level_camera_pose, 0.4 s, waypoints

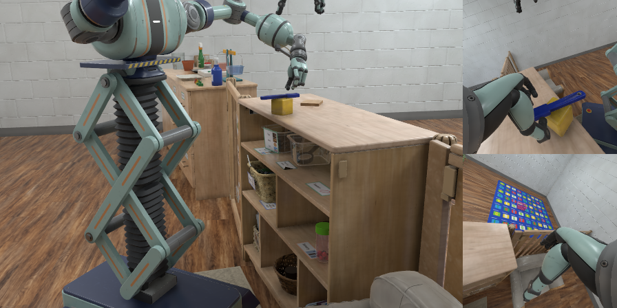R 183 -29 1313, 0 100 0, 87 0 -49, 96, tips 15 -12 123, 21 106 124, 4 106 125, -13 107 122. L 210 248 1739, -29 93 -22, -18 18 97, 32, tips 16 -15 109, 16 -79 110, 6 -44 74, -10 -40 66. Camera 1146, -1 27 96, 100 3 0
R546493578500600500587500451096t500500500i500500500m500500500r500500500 L553562685471593478482518597032t500500500i500500500m500500500r500500500

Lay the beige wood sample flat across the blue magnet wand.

L557561694483597482494517598039t499506508i499495506r500500499
